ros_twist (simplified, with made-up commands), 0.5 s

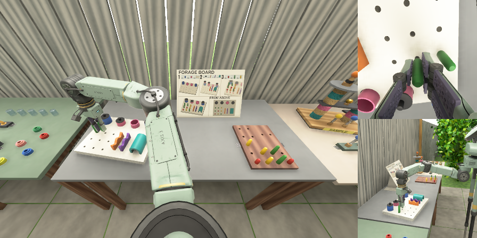R 695 412 75, 0 0 -100, 34 94 0, 15. Base. Head 0 42. Camera 239 0 552, 74 0 -67, 0 -100 0

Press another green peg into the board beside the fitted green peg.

twist: {linear: {x: -0.001, y: 0.001, z: -0.004}, angular: {x: 0.00, y: 0.00, z: 0.00}}
gripper: {position: 0.000}
cmd_vel: {linear: {x: 0.000, y: 0.000}, angular: {z: 0.000}}
head: {pan: 0.00, tilt: 0.00}
